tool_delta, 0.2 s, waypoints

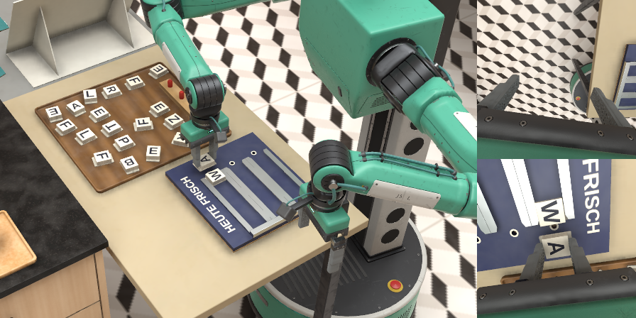R -29 1365 1415, 0 100 -1, -81 0 -58, 37. L 200 1169 984, 1 100 0, -40 0 92, 110. Base. Camera 1421, 3 69 72, 100 -4 0

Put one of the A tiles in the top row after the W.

R503501511500500500491 L500500500 B500500500
